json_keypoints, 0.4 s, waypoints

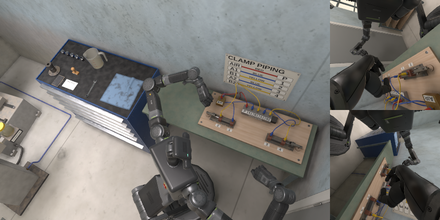R 423 -262 216, 51 35 -79, -57 82 0, 12, tips 18 28 106, 18 66 108, 6 44 74, -10 40 66, -21 39 60. L 423 260 215, 50 -35 -79, 57 82 0, 11, tips 17 -28 106, 18 -66 108, 6 -44 74, -10 -40 66, -21 -39 60. Base. Camera 11 -393 1594, 8 48 -87, 88 -45 -16
{"right": {"points": [361.6, -303.6, 310.0, 431.7, -274.6, 215.7, 413.7, -248.6, 215.6], "thumb": [17.9, 28.1, 106.2], "index": [17.5, 65.8, 107.7], "middle": [6.3, 43.6, 73.9], "ring": [-9.9, 39.9, 65.9], "little": [-21.4, 39.0, 59.8]}, "left": {"points": [362.8, 302.6, 310.2, 432.1, 273.0, 215.4, 414.1, 247.3, 215.5], "thumb": [17.5, -28.2, 106.2], "index": [17.7, -65.6, 107.9], "middle": [6.0, -43.6, 74.1], "ring": [-9.7, -39.9, 65.8], "little": [-21.3, -39.2, 59.5]}, "base": [0.0, 0.0, 0.000]}

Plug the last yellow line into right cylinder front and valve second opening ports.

{"done": true}
